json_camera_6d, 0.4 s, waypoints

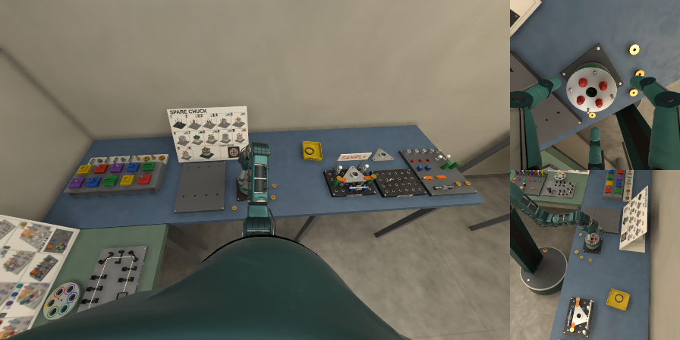R -22 20 840, 0 58 82, 49 71 -51, 118, tips 0 -66 152, 59 34 153, -59 34 153. Base. Head 8 54. Camera 837, 0 -58 -81
{"arm": {"position": [-0.022, 0.020, 0.840], "rotation": [0.874, -0.399, 0.278, 0.486, 0.711, -0.508], "gripper": 0.118, "thumb": [0.000, -0.066, 0.152], "index": [0.059, 0.034, 0.153], "middle": [-0.059, 0.034, 0.153]}, "base": [0.000, 0.000, 0.000], "head": [0.139, 0.951]}

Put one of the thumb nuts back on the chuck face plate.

{"arm": {"position": [0.047, 0.015, 0.844], "rotation": [0.952, -0.250, 0.174, 0.305, 0.775, -0.554], "gripper": 0.088, "thumb": [0.000, -0.055, 0.152], "index": [0.044, 0.025, 0.153], "middle": [-0.042, 0.024, 0.153]}, "base": [0.000, 0.000, 0.000], "head": [0.138, 0.951]}
